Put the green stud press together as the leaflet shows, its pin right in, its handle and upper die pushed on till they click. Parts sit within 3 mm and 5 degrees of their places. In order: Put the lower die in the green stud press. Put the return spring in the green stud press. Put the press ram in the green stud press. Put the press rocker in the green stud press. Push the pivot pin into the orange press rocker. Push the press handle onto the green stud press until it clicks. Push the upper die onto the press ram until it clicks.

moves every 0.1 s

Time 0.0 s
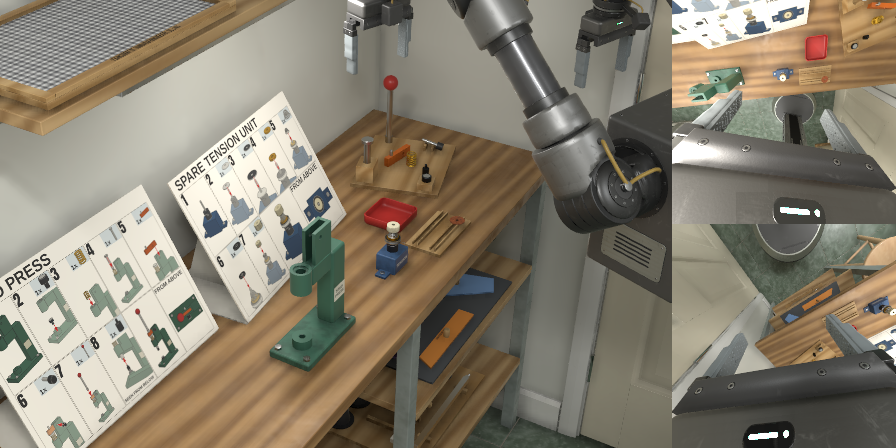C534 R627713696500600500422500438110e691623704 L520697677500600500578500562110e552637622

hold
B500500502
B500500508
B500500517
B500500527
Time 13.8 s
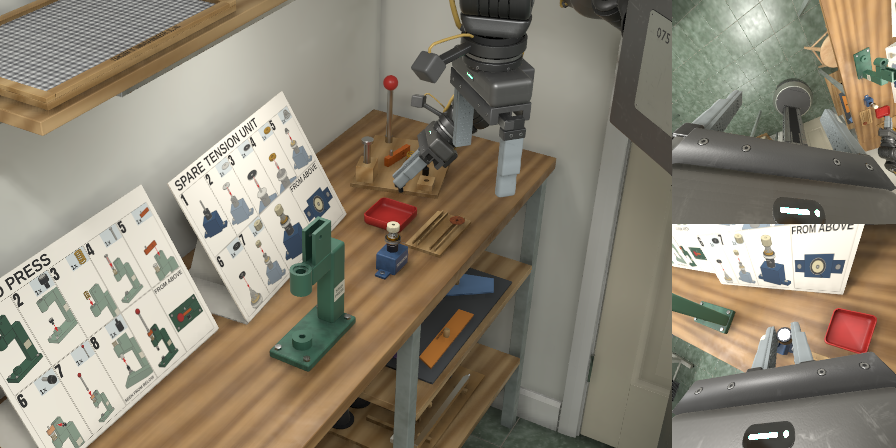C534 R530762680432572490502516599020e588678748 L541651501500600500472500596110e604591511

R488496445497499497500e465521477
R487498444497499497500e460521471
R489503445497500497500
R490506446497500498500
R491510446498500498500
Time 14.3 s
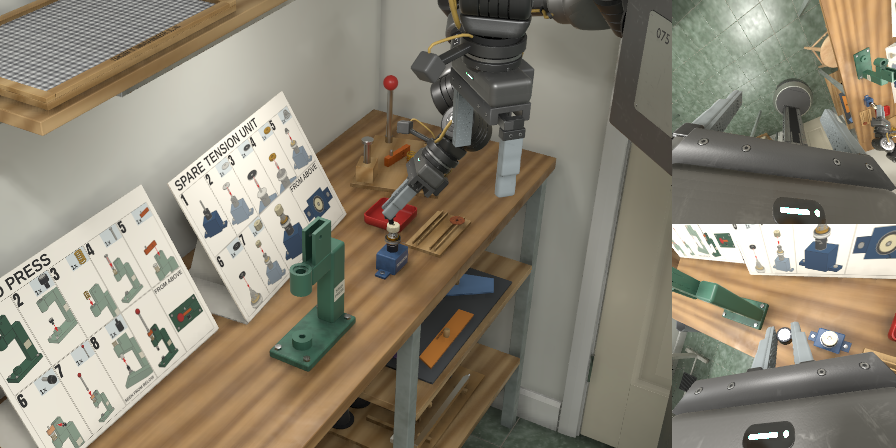C534 R523763652435574485502522598020e567689732 L541651501500600500472500596110e603591511

R492514447498501499500
R491518449499503499500
R490522450500505500500
R486522452502507501500e479537430
R483523455504509501500e490541429
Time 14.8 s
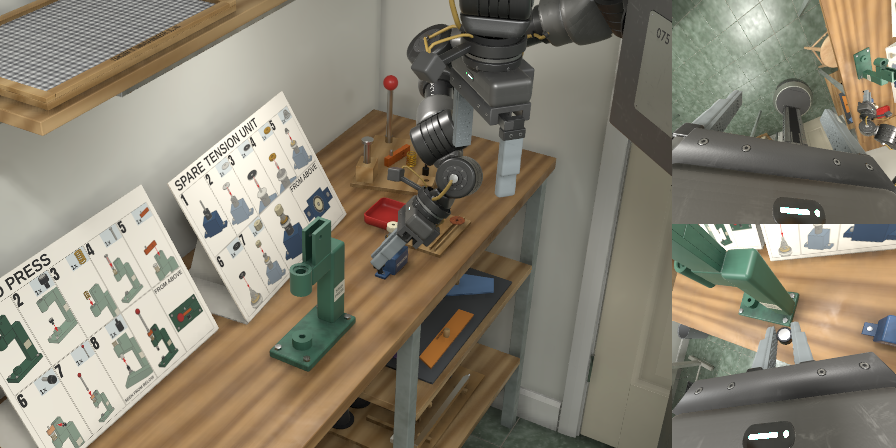C534 R517773625434574490509522597020e550705701 L541651501500600500472500596110e603591511

R479522457505512502500e499542427
R475521459506514502500e504536427
R472519465507515503500e503524430
R468517471509516504500
R466514479510516505500
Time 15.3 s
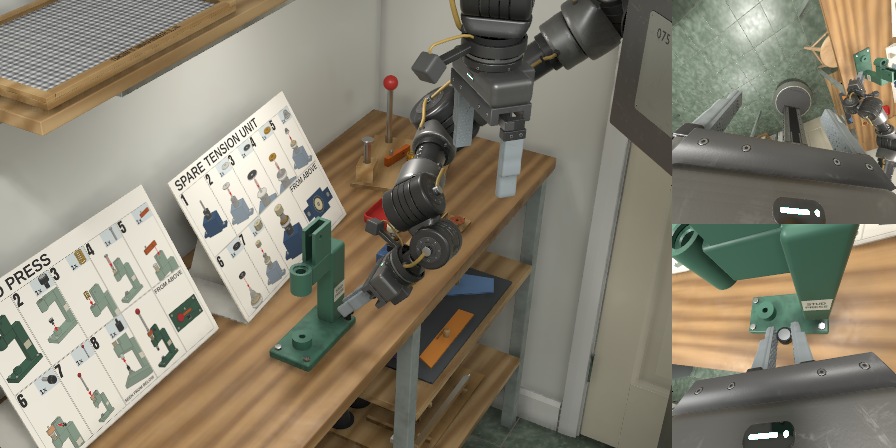C534 R502783606431570517533510594020e550719664 L541651501500600500472500596110e603591511

R464511485510515505500
R465509491509514505500
R467506496508512504500
R473504502506508503500
R479502505504505502500
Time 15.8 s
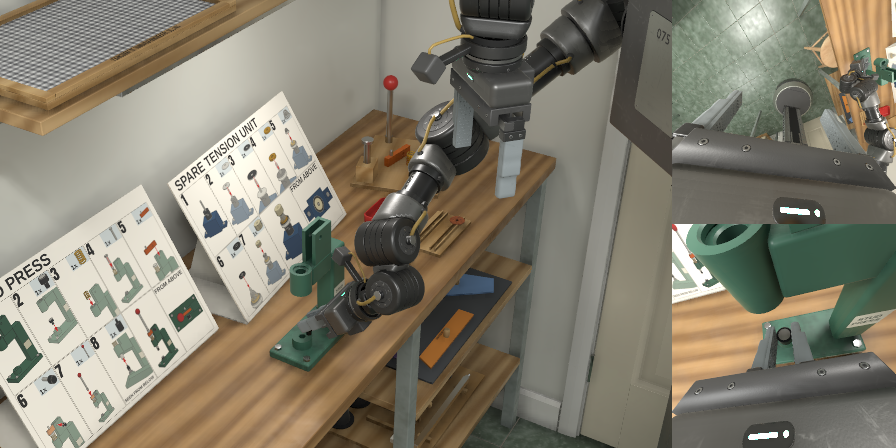C534 R486787603433561541552500585020e550712635 L541651501500600500472500596110e603591511

R488501506
R495500504500500501500
hold
hold
R500500500
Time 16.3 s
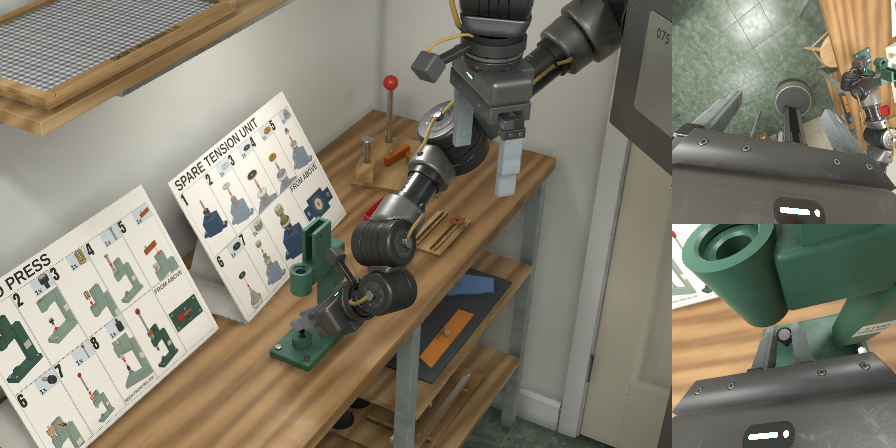C534 R484787604432561542553500585020e550711633 L541651501500600500472500596110e603591511

R500501499
R499503499
R499504499
R500505500
R501505500
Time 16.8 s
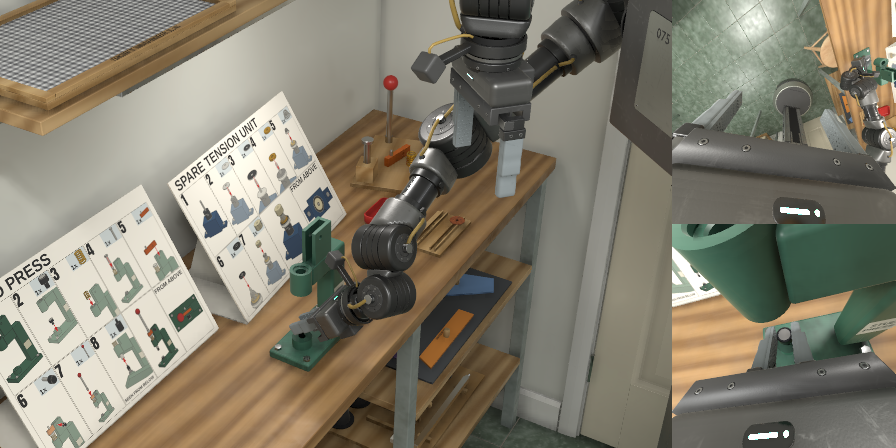C534 R484789604432561542553500585020e551712632 L541651501500600500472500596110e603591511

R501505500
R500505501
R499505500
R499504500
R500504501
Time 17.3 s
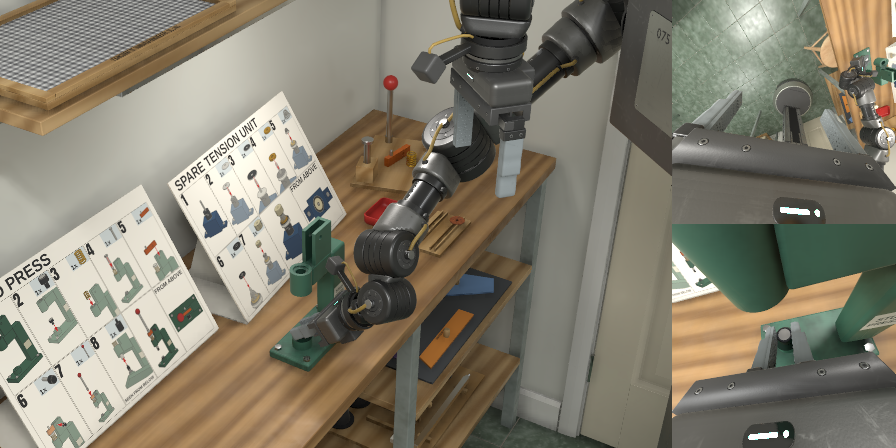C534 R484791604432561542553500585020e552713630 L541651501500600500472500596110e603591511

hold
hold
hold
R499500500500500500513
hold
R500500500
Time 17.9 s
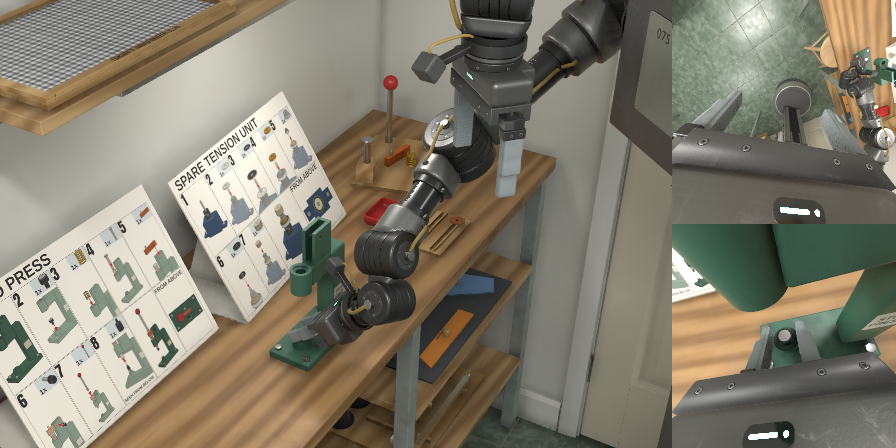C534 R483792604432561542553500585033e553713630 L541651501500600500472500596110e603591511

hold
R505498498
R512495493
R518494491499499500500
R522493492497498499500
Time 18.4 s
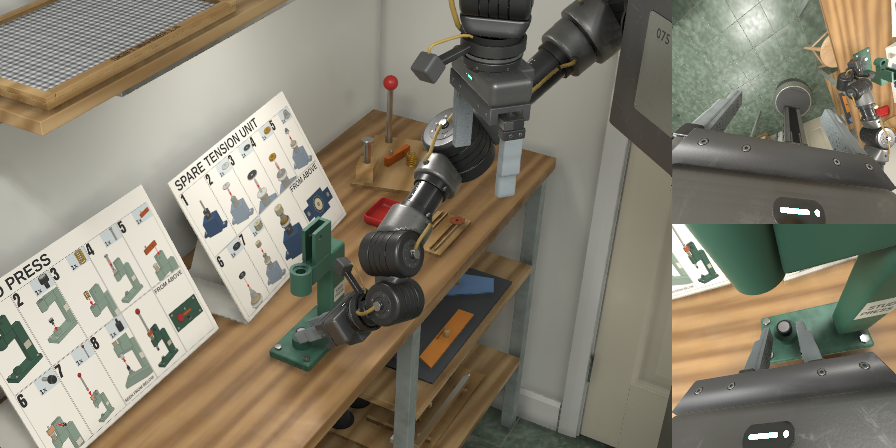C534 R488790601432561541552501585033e552714632 L541651501500600500472500596110e603591511

R524492498493495498507
R525490503489492497500
R526488511487491497500
R529486516486490496500
R530483521485489496500
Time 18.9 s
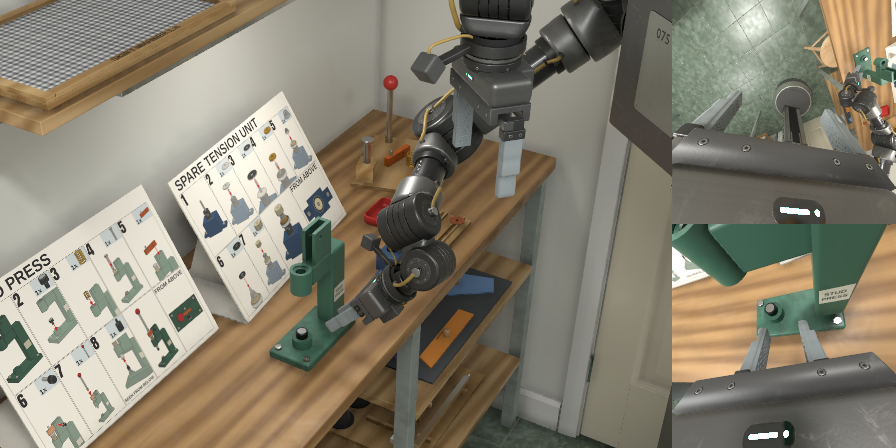C534 R501784603431570519540515590040e550719657 L541651501500600500472500596110e603591511

R531480526486488496500
R531478532487489496500
R529478537489490495500e504483570
R526479541492491494500e503476567
R523479544494492494500
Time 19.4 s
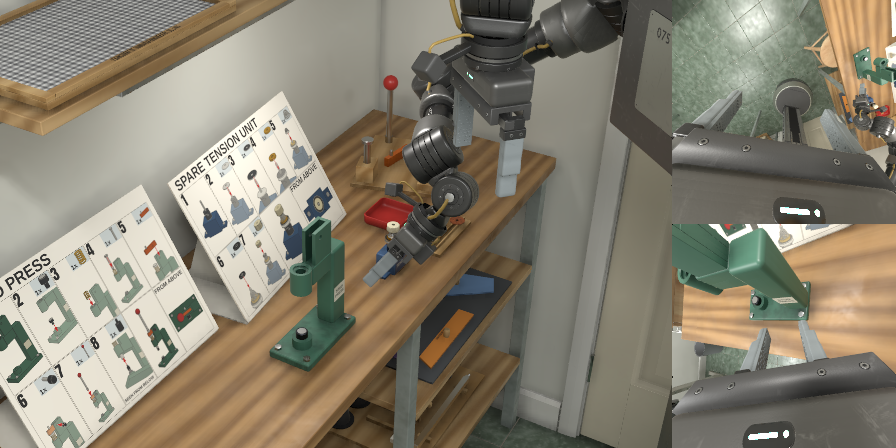C534 R517773620436576490525533591040e553714693 L541651501500600500472500596110e603591511

R521482547496493493500
R518483549497495493500
R516486551499497493500
R514488553501498493500
R512492555502499493500
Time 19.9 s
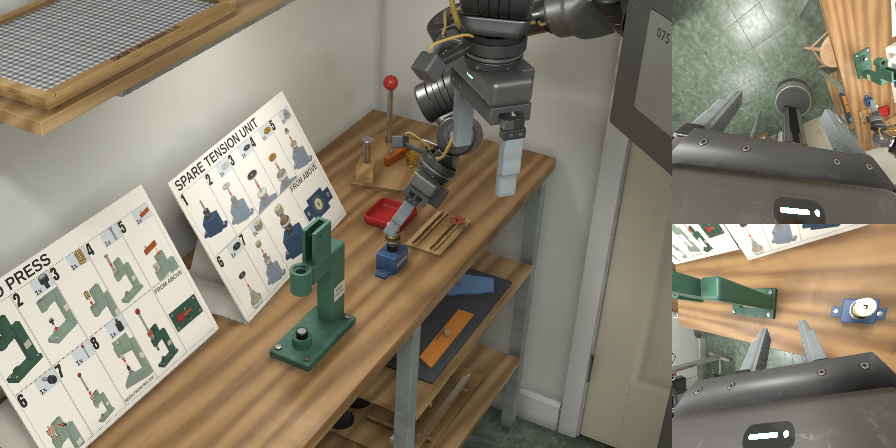C534 R526765646446582482521534592040e562699723 L541651501500600500472500596110e603591511

R510495556503501493500
R510499556503503493500
R509503556504504492500
R508507556503504493500
R508509556503504493500
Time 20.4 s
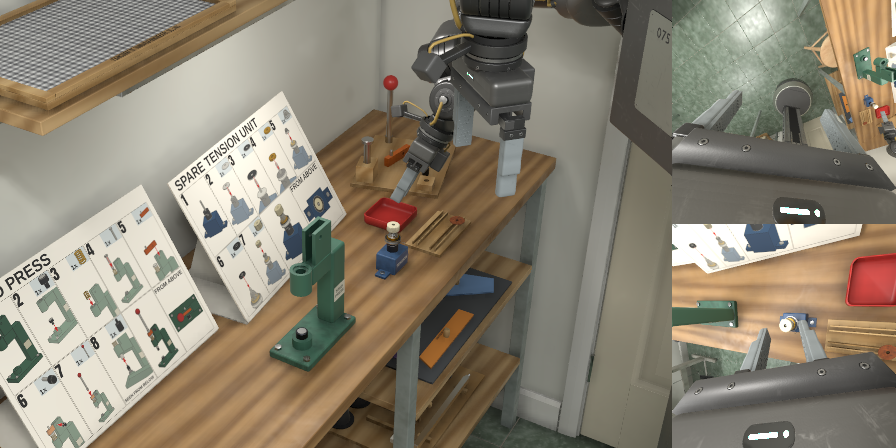C534 R531765675456589489529526592040e577683741 L541651501500600500472500596110e603591511

R509510555503504493500
R510511555503504493500
R510511555502504494500
R510511555502504494500
R509512554502504494500
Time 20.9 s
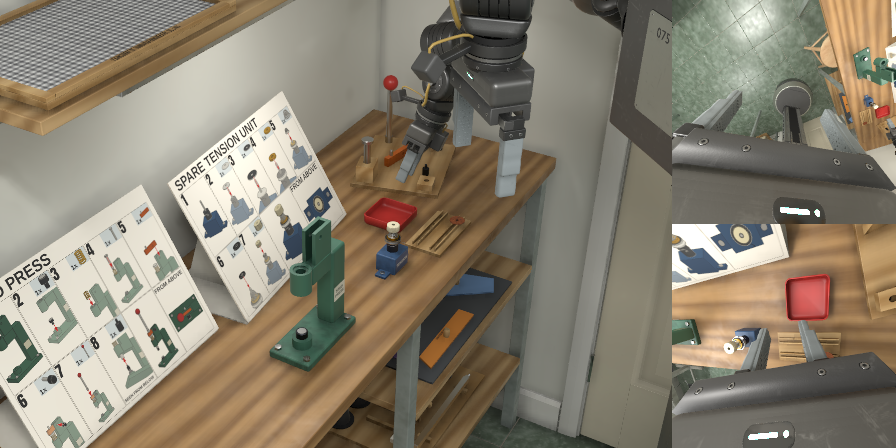C534 R536770704466594496539518591040e590670750 L541651501500600500472500596110e603591511

R510513554502503494500
R510513554502503494500
R509512554502503493500
R509512554502504493500
R509512554502504494500
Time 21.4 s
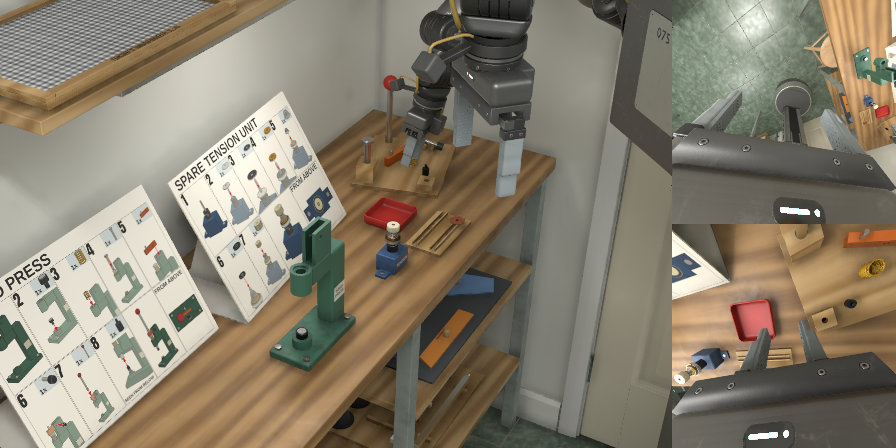C534 R541777732478598501546510588040e594664752 L541651501500600500472500596110e603591511

R509512554502503495500
R509512554502503495500
R508512550503503495500
R506512546503503496500
R504511536503503497500
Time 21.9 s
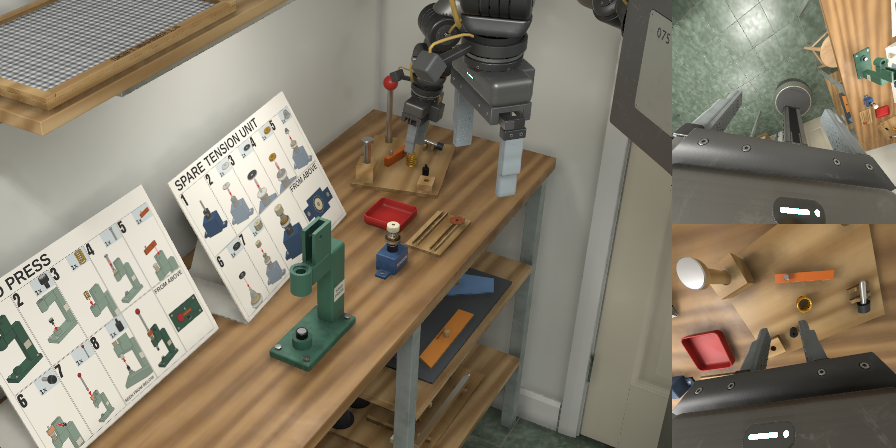C534 R545784759487599505551502586040e594666752 L541651501500600500472500596110e603591511

R503511526
R501509514
hold
hold
R501500499
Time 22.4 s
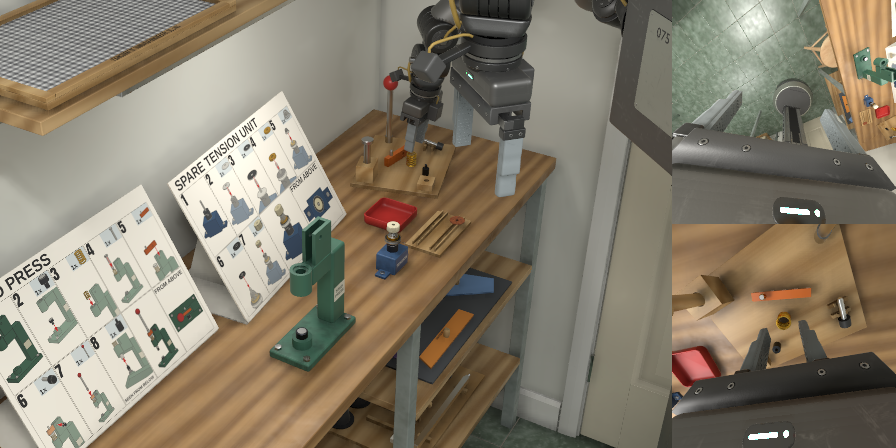C534 R546787766488599507552500585040e593670751 L541651501500600500472500596110e603591511

hold
R500504500
R498509501
R498514501
R498516501
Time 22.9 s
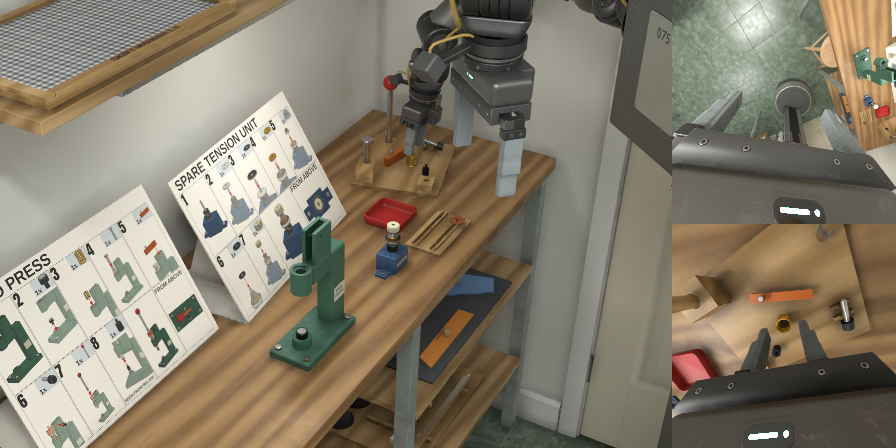C534 R546791767488599507552500585040e592673750 L541651501500600500472500596110e603591511

R498516501
R498513501
R499509500
hold
R500501500
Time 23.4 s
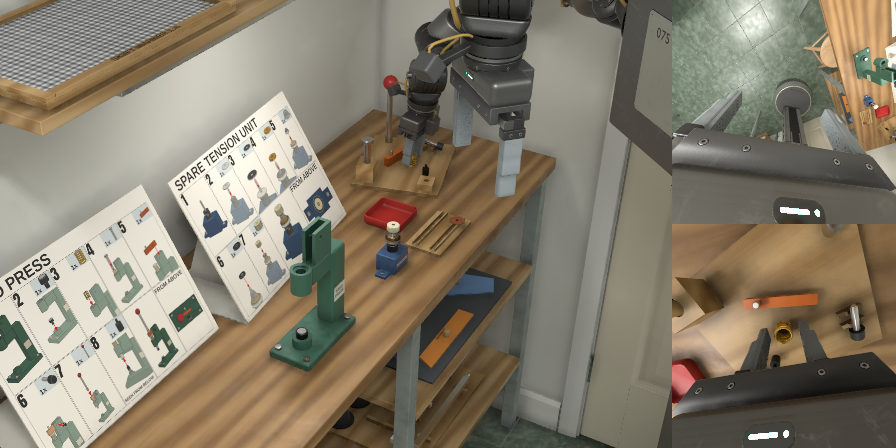C534 R545797767488599507552500585040e590678749 L541651501500600500472500596110e603591511

R500500500501500500460
hold
hold
hold
hold
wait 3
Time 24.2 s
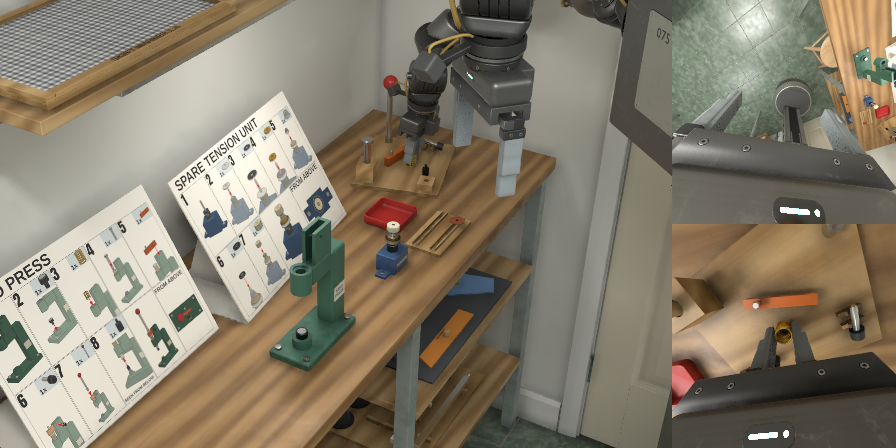C534 R545797767488599508552500585022e590678749 L541651501500600500472500596110e603591511

R499493497
R498486491499499500500
R496483479498497500500
R494483467498496500500
R493483456498494499500
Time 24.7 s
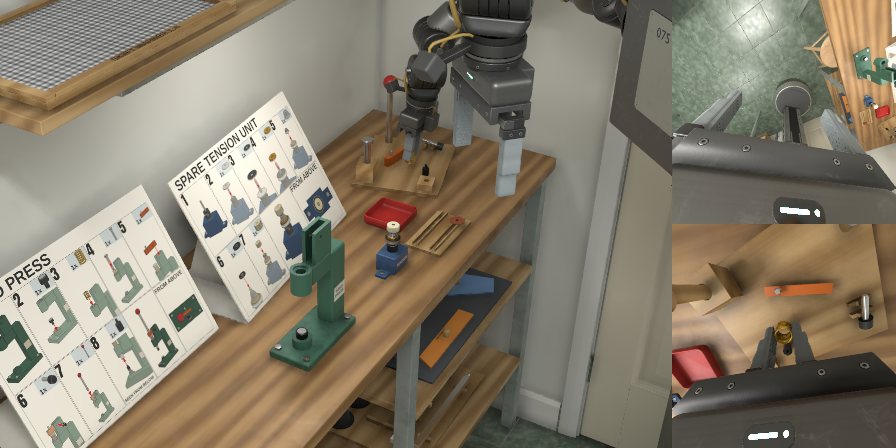C534 R543791759488599506549501587022e591673750 L541651501500600500472500596110e603591511

R491482449497493499500
R491483446495493499500
R491482446495493499500
R492482446495493499500
R493482446495493499500
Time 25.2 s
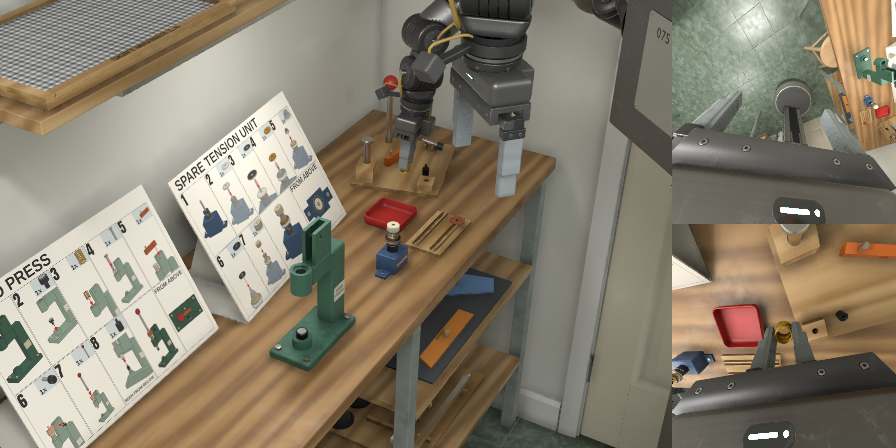C534 R539781732489599498538507592022e590671750 L541651501500600500472500596110e603591511

R493482445494493499500
R492482445494492499500e487505494
R492482445494492499500
R492481446494492499500
R494482446494492499500
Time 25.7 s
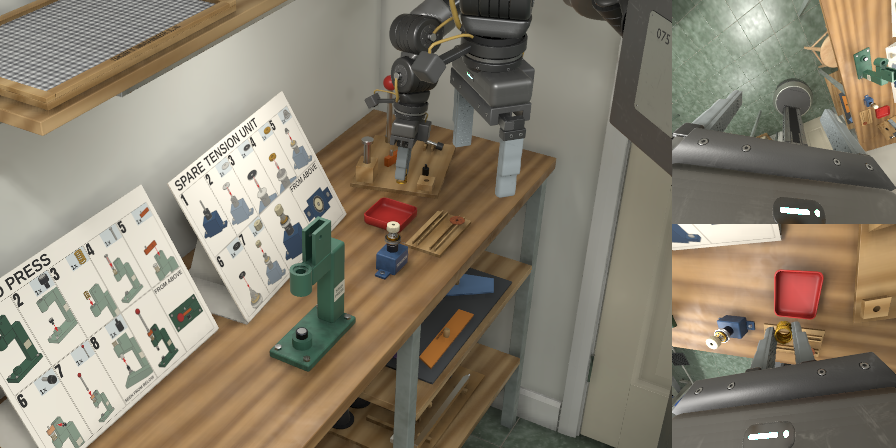C534 R534772704491599486525516595022e583674747 L541651501500600500472500596110e603591511

R493482445494492499500
R492483445494491499500
R492483446494491499500
R492483446494490499500
R492484445494490499500
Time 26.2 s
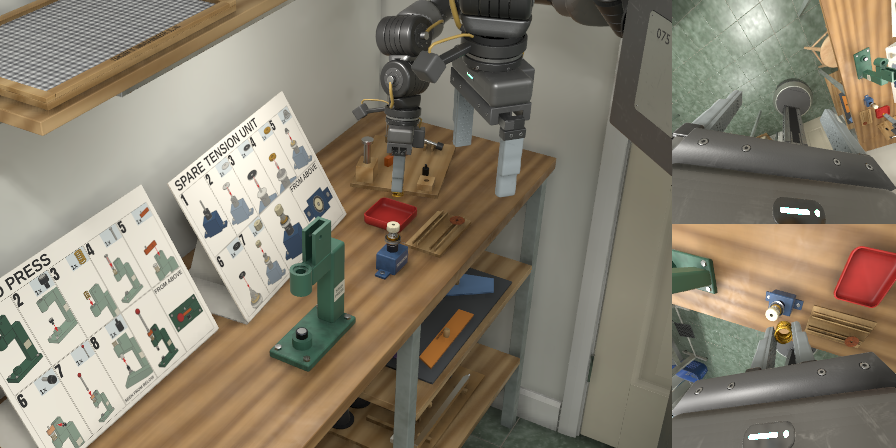C534 R530762675495597475510526596022e571681738 L541651501500600500472500596110e603591511

R492484444494489500500
R492484445495488500500e469506470
R491485446495486501500e468500468
R490485445494485501500e469497467
R489487445494485502500e469495464
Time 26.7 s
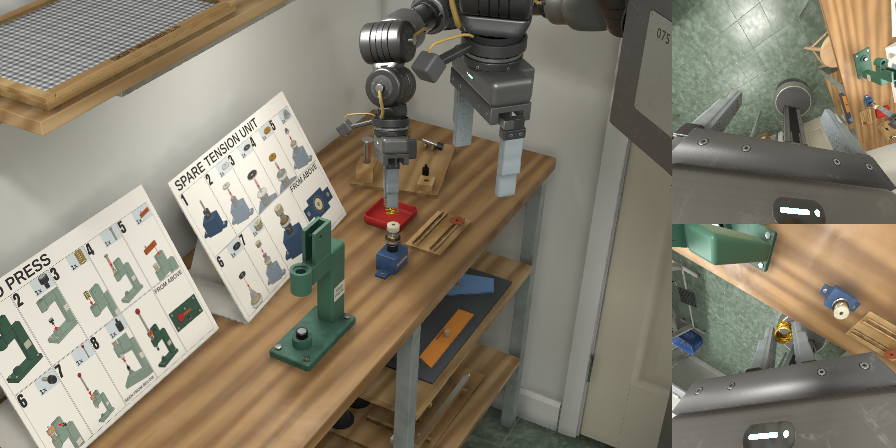C534 R525754646502594465488535593022e555684722 L541651501500600500472500596110e603591511

R487488445495484502500e470495461
R486489446496483503500e471496457
R485490447496482504500e473491456
R483492449497482505500e475489454
R482493452498482506500
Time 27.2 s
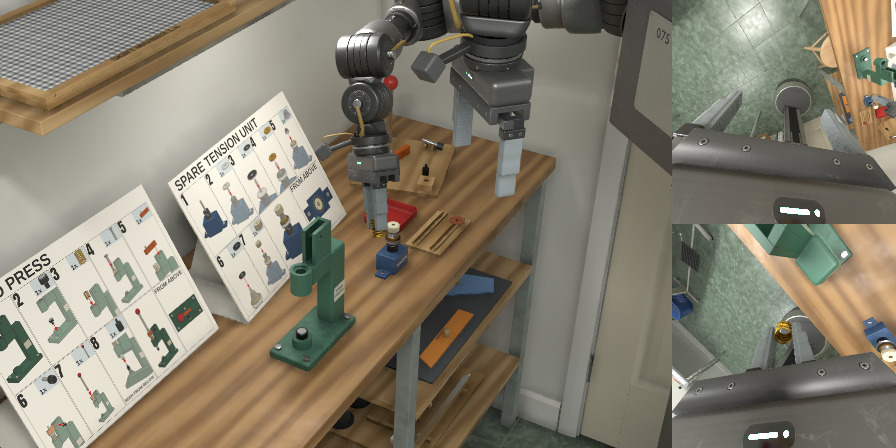C534 R517749619509591460458540581022e540680700 L541651501500600500472500596110e603591511

R481495456498482506500
R479496459499482507500
R476497462501483508500
R473498465503484509500
R468502473505486510500
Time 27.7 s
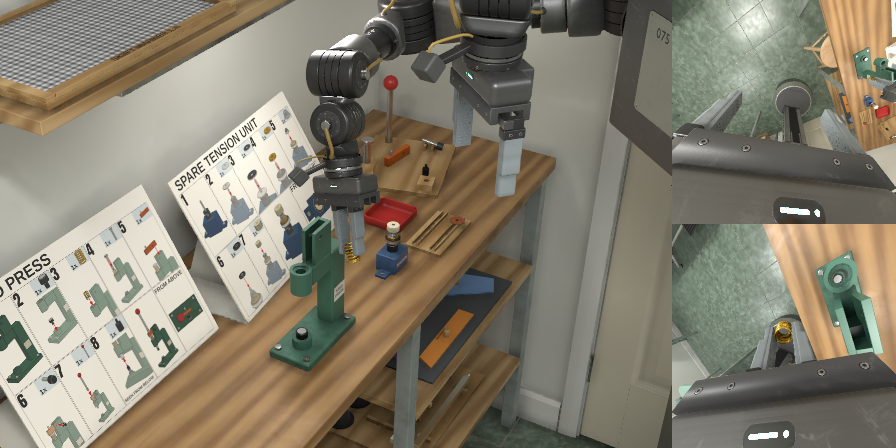C534 R505748598510592463430533563022e532675673 L541651501500600500472500596110e603591511

R466505483508488510500
R465506498511494511500
R467506511513500511500
R474506519512505509500
R481505521510507507500
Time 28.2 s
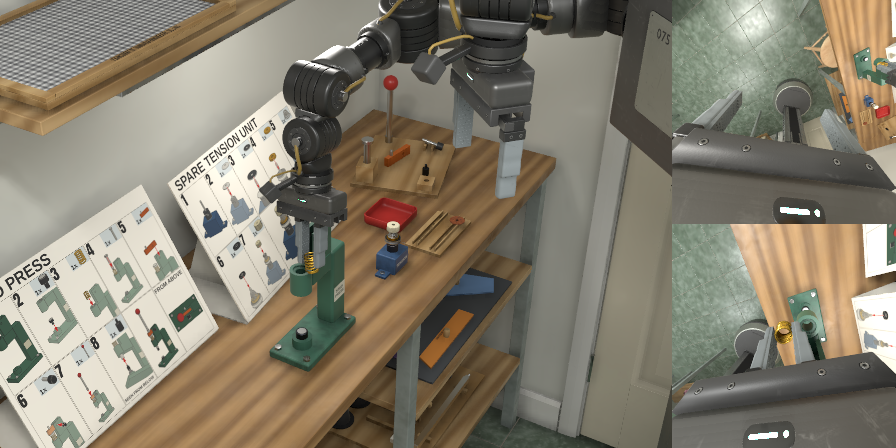C534 R489750597497598481421509561022e531669653 L541651501500600500472500596110e603591511

R487506518507506505500
R491506513505505503500
R496504507
R498501503
R500500501
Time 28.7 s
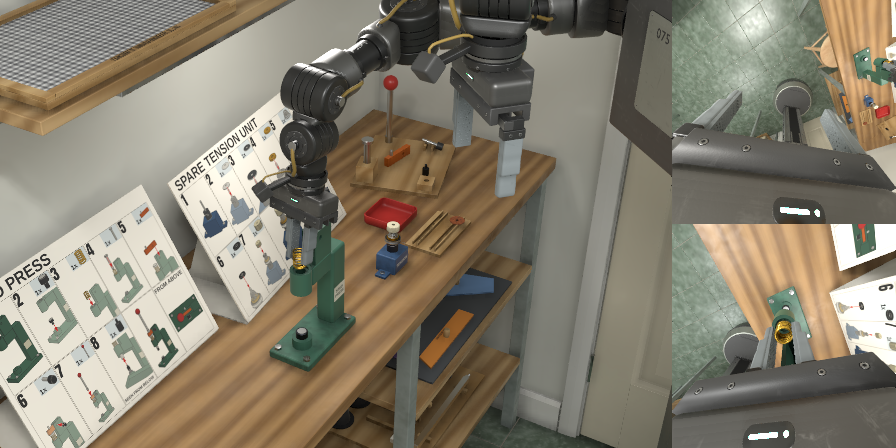C534 R485753603491599490425500566022e531669652 L541651501500600500472500596110e603591511

hold
hold
hold
R500501500
R501503499500500501500
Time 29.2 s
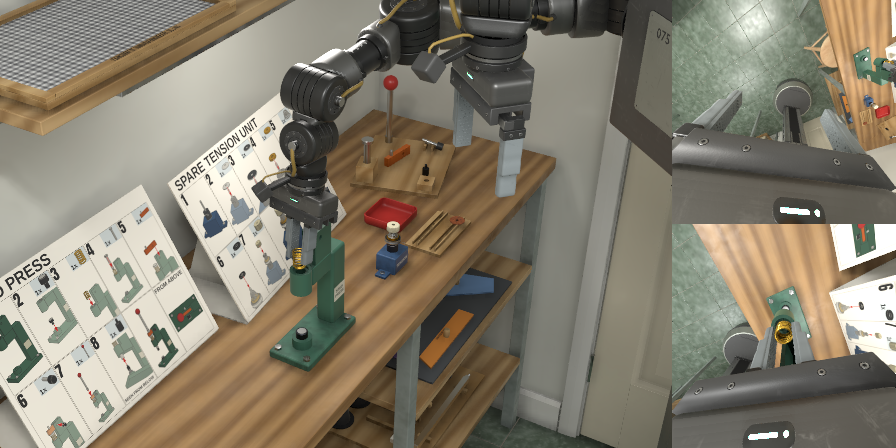C534 R485753603491599490425500567022e531669652 L541651501500600500472500596110e603591511

R501505499
R500505500
R500505501
R500505500
R500505500
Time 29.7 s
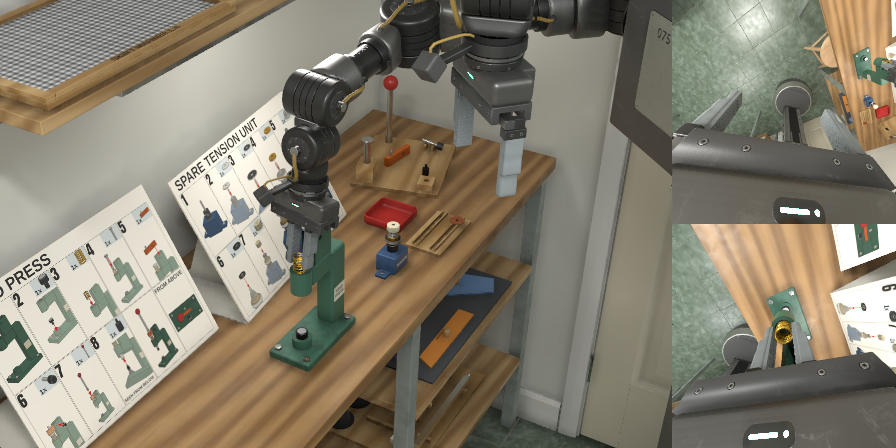C534 R485755603490599489425500566022e531671653 L541651501500600500472500596110e603591511

hold
hold
R500500500
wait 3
R500500500500500500513
hold
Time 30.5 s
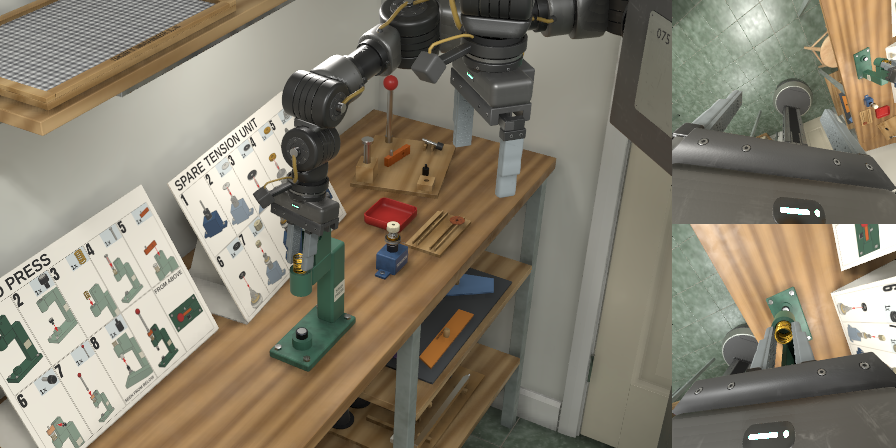C534 R485755602490599490425500566022e531671652 L541651501500600500472500596110e603591511

hold
hold
R500497500
R501488501
R502481502498501500500e498485512
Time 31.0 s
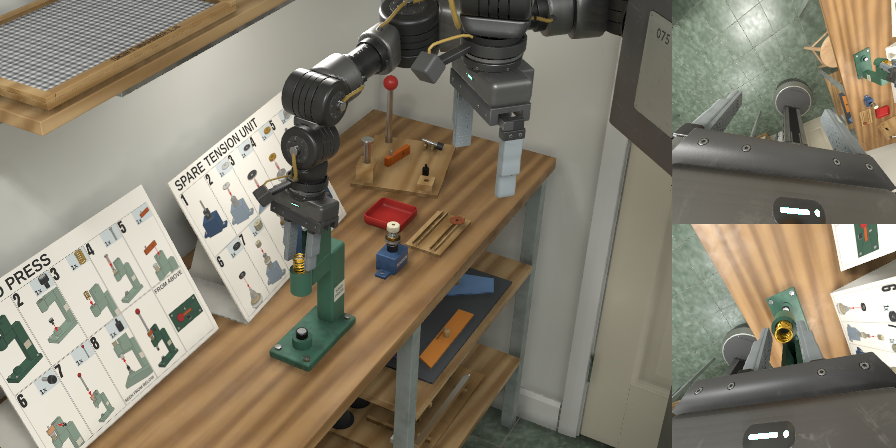C534 R485754603490599490425500566035e531670653 L541651501500600500472500596110e603591511

R502479502494503500500e496485521
R501482501489505499508
R498486501483508499500
R496487503478511500500
R496485506474513502500
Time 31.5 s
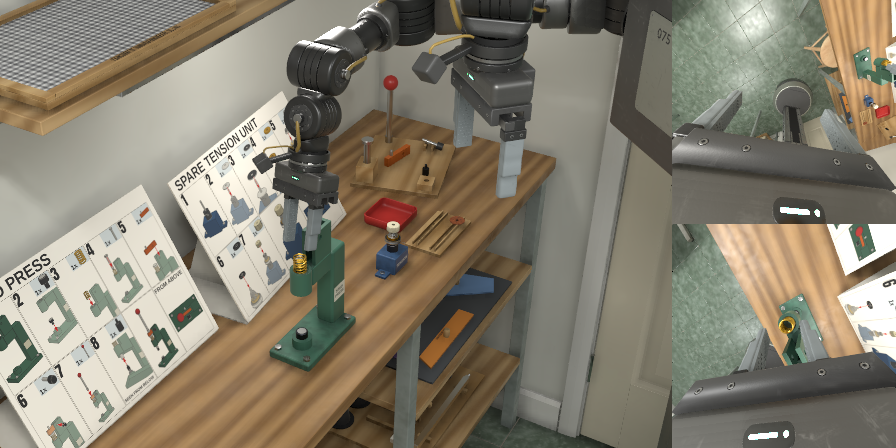C534 R485745603488594469433516573043e531668671 L541651501500600500472500596110e603591511

R497481512473515504500
R498478522475516505500
R501478533479516507500
R505482544484516507500
R508489551489514507500
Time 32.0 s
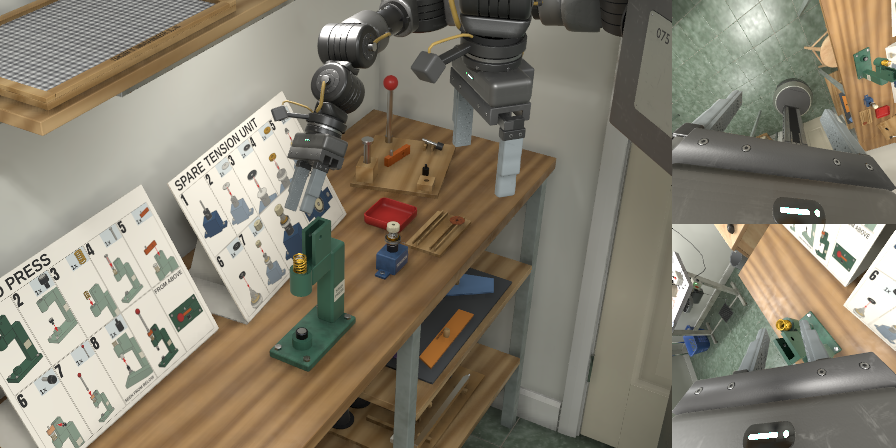C534 R484735616466574442452540578043e543678707 L541651501500600500472500596110e603591511

R510496556494512505500
R511503557498511503500
R511508556501509501500
R513512555502508499500
R514515555503507497500
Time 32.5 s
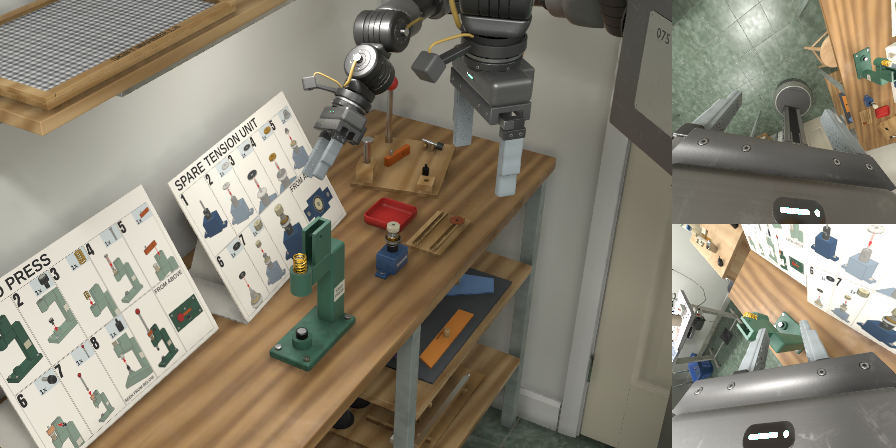C534 R490736646452570447465540585043e562677731 L541651501500600500472500596110e603591511

R514516555504506496500
R513517555504505495500
R514517556504506494500
R514517555504506494500
R515517555505505494500
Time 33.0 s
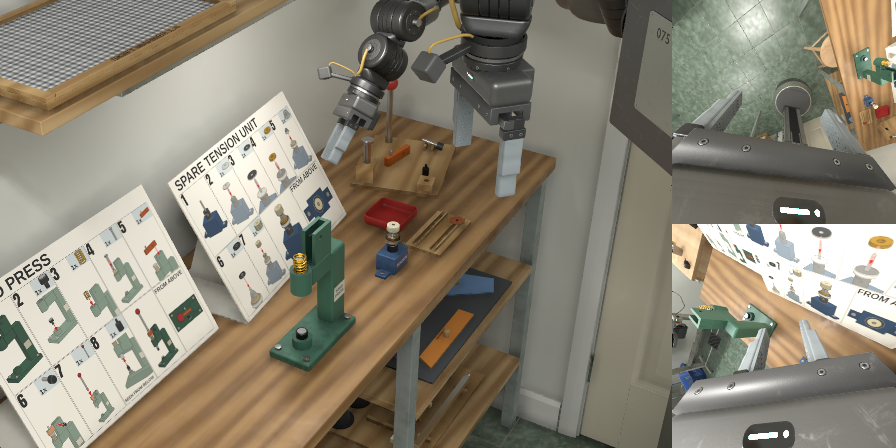C534 R498745675453577457478537590043e576672743 L541651501500600500472500596110e603591511

R515517554505504493500
R515516555505504492500
R515517555506504491500
R515516555507504492500
R515516555508504492500
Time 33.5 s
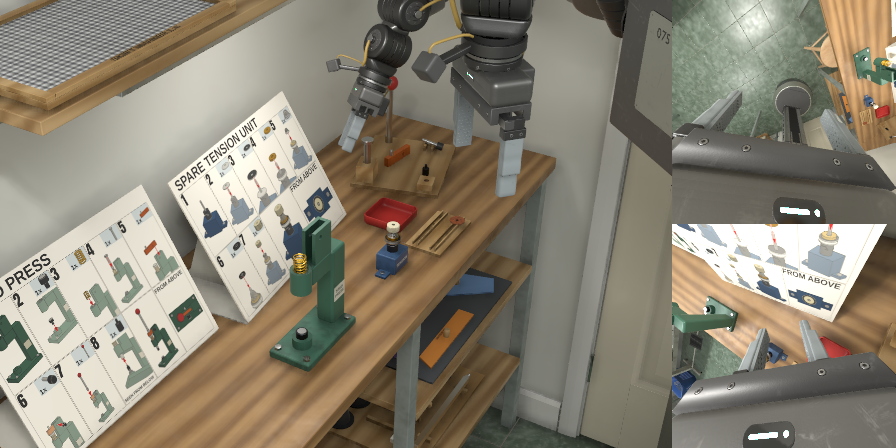C534 R506754703462587468490530595043e585668748 L541651501500600500472500596110e603591511

R516515556508503491500
R516514556509503491500
R516514557510503491500
R516513556511502491500
R516512555511501491500
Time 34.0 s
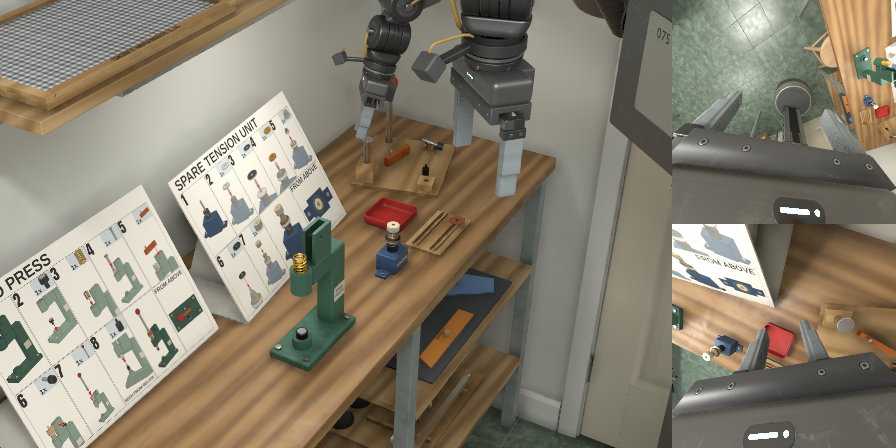C534 R514761733476596485498515599043e587667749 L541651501500600500472500596110e603591511

R514512550511501492500
R512512542510501493500
R508512530508500495500
R504510518505500497500
R501505507503500499500
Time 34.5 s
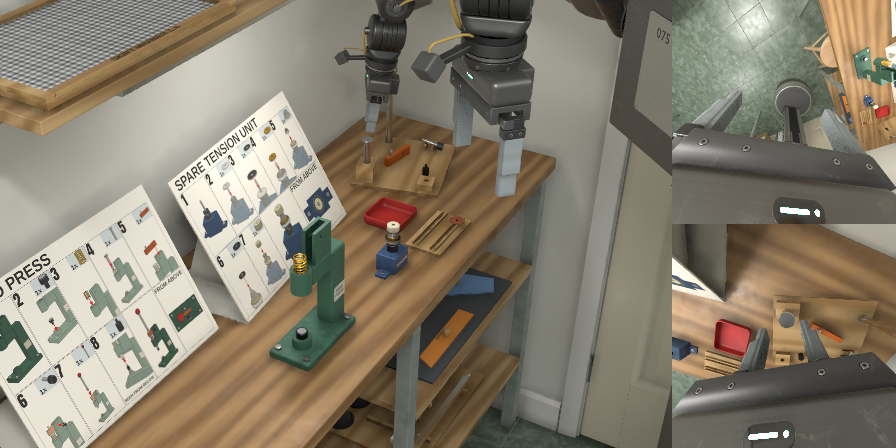C534 R520767752486599499500501600043e584670747 L541651501500600500472500596110e603591511

R500501501
hold
hold
hold
R499506500
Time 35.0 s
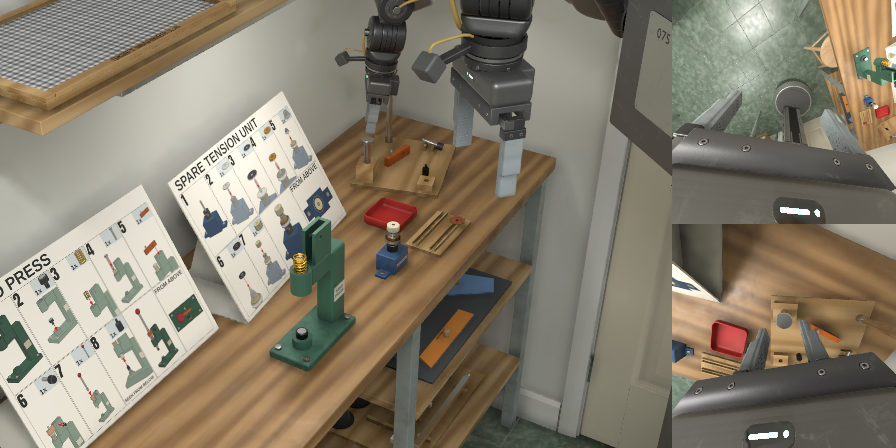C534 R520768752486599500500500600043e584670747 L541651501500600500472500596110e603591511

R498512500
R498516499
R498516499
R499515500
R499511500
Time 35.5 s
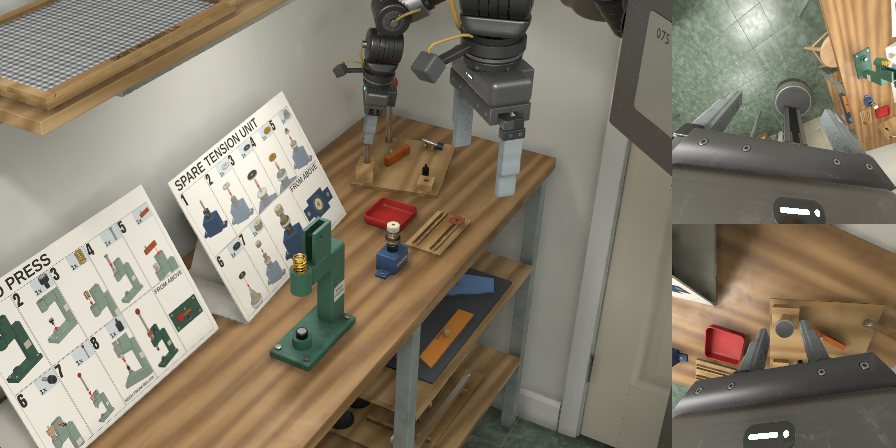C534 R519775752486599500500500600043e581674745 L541651501500600500472500596110e603591511

R500507500
hold
hold
R500499499500500500460
R500499500500500500460
R500499500500500500460
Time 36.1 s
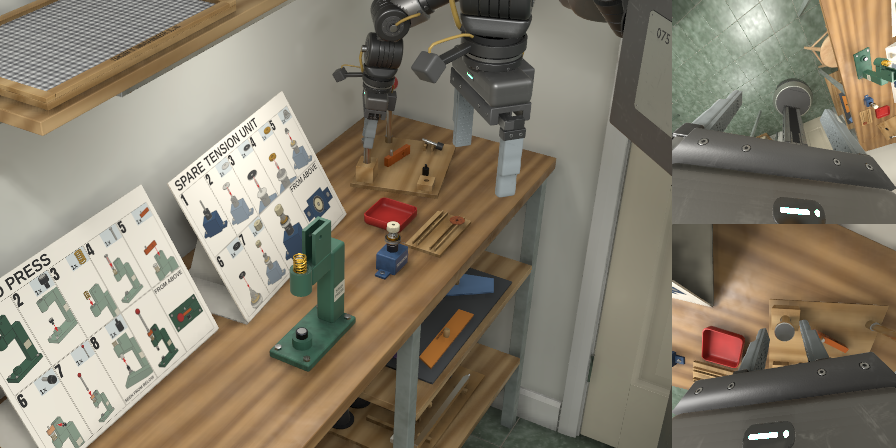C534 R519777752486599500500500600038e580675745 L541651501500600500472500596110e603591511

R500500500500500500462
hold
hold
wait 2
R500490500
R500480500
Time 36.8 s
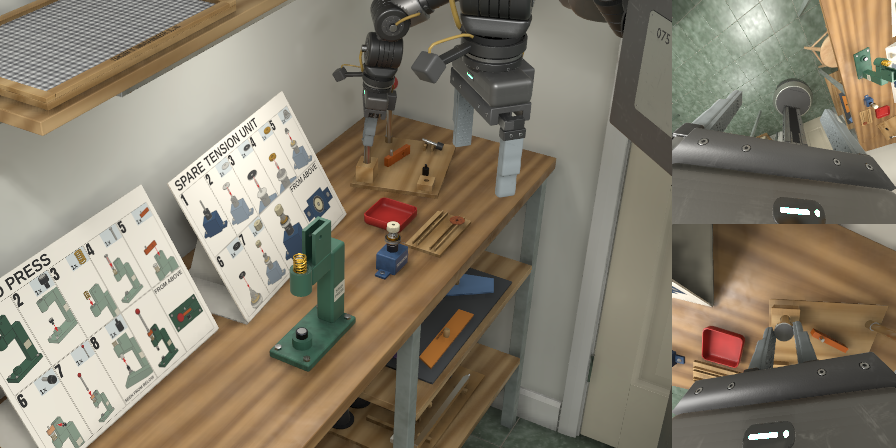C534 R519776752486599500500500600026e580675745 L541651501500600500472500596110e603591511

R500474500
R500475497
R498478491500500503500
R496485482501500505500
R492491470502500508500
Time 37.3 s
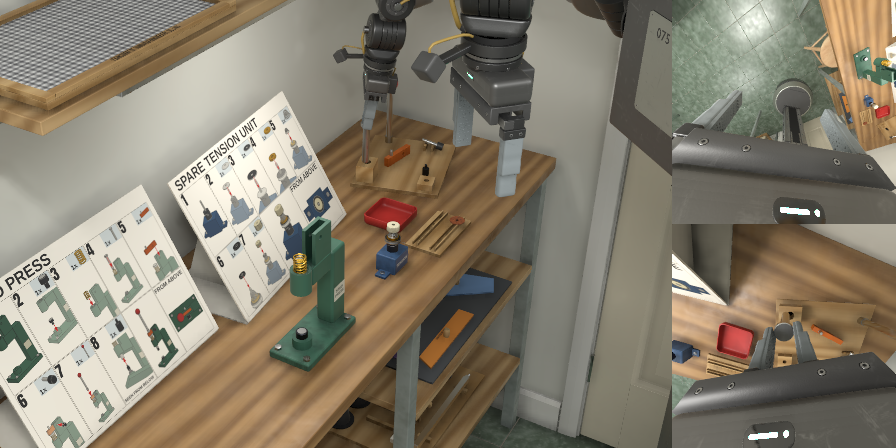C534 R518765749483598501500499600026e585669748 L541651501500600500472500596110e603591511

R489494459502499509500
R488494451500498509500
R487493447499498509500
R487492445499497507500
R486491444498495506500
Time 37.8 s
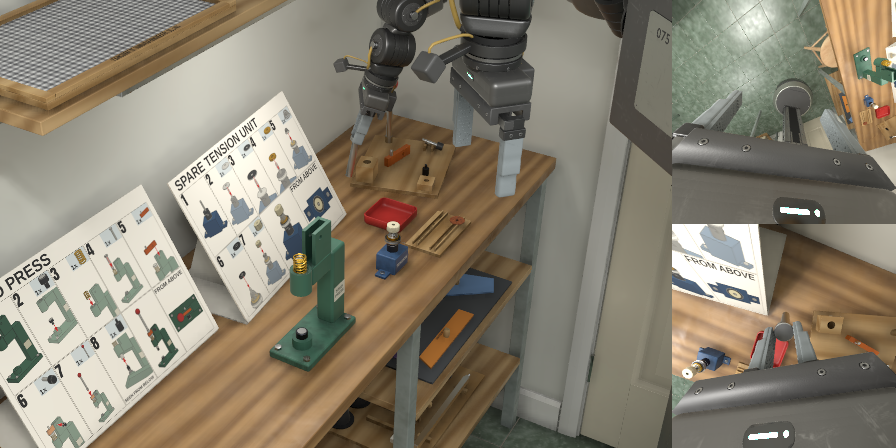C534 R511761724468595502497497600026e584670747 L541651501500600500472500596110e603591511

R484490445496494505500
R483490446495493504500
R482489446495493504500
R481489446495493504500e477508484
R479488447495494505500e476508482
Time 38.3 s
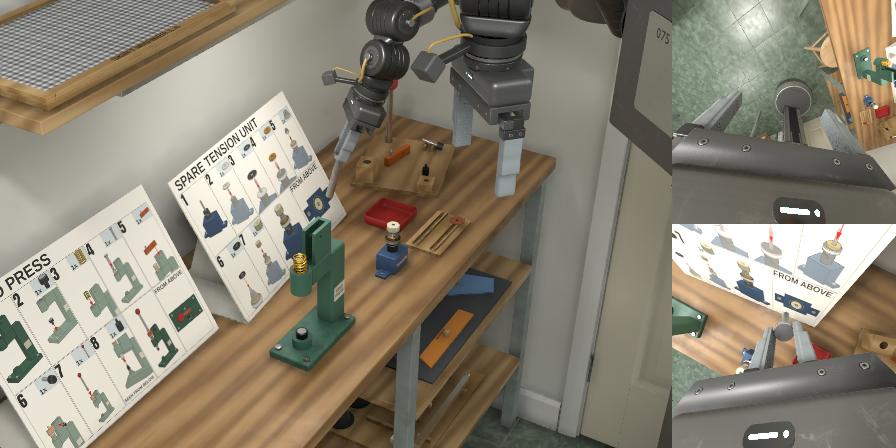C534 R502756696461591490485504599026e574675741 L541651501500600500472500596110e603591511

R477488447494494506500e477507482
R477488448494495506500e478509481
R475487449495496507500
R475487450496496508500
R476488449497496508500
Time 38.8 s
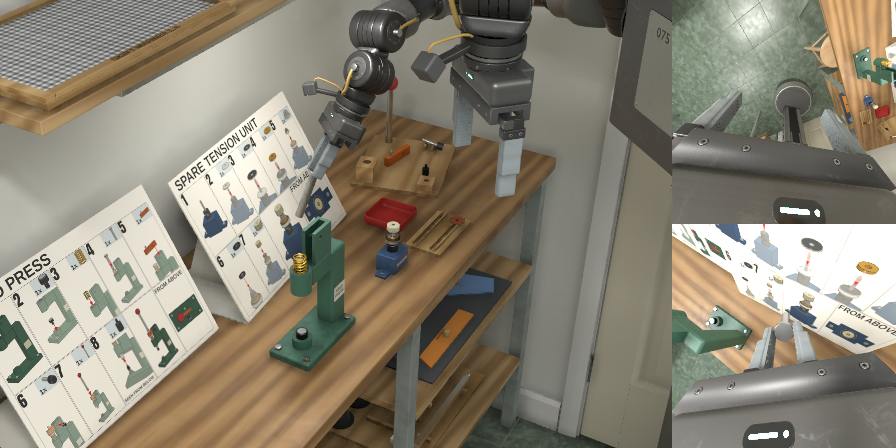C534 R489750669452585479476511596026e562679731 L541651501500600500472500596110e603591511

R477487449498496507500
R478487449500497506500
R480486449501496506500
R483485448503495505500
R486484449504494503500
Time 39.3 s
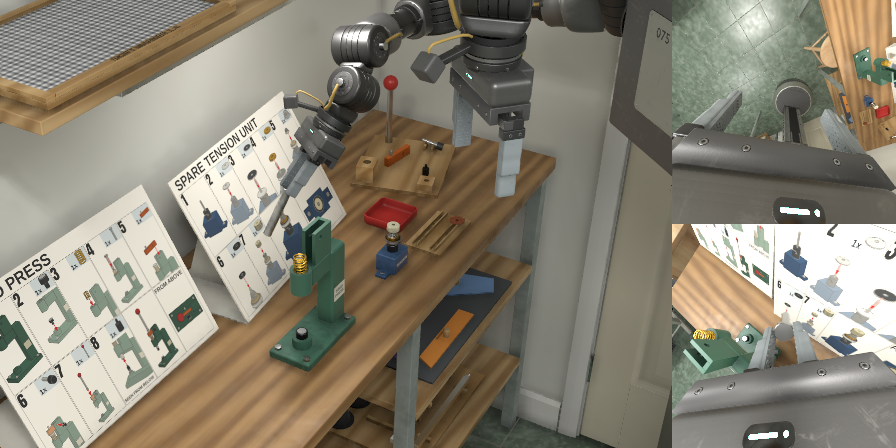C534 R477744643445580475468507594026e548683713 L541651501500600500472500596110e603591511

R489483449506493501500
R494481449508491498500
R499479449510488495500
R506478451512485490500e476469440
R512479456513483487500e480457438
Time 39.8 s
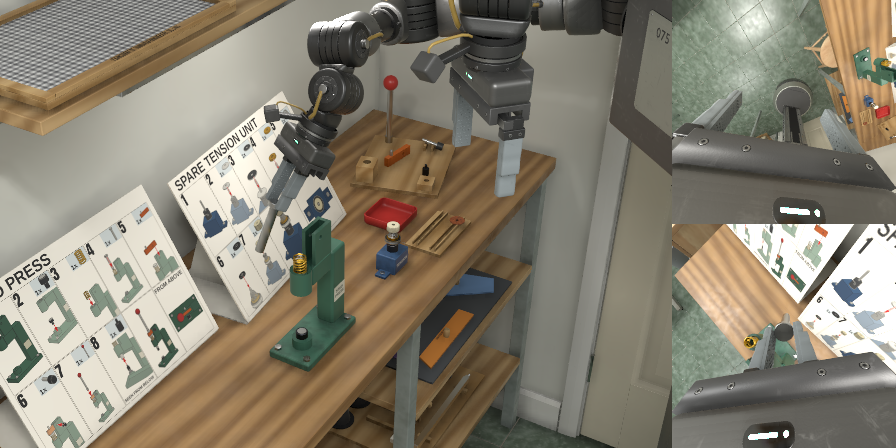C534 R475735616456587478450496586026e534675685 L541651501500600500472500596110e603591511

R516479466512484485500e486451443
R518482476511485485500e494455448
R517486485509488487500e498467457
R514489490507490489500e501474465
R511495493505493491500e502482471
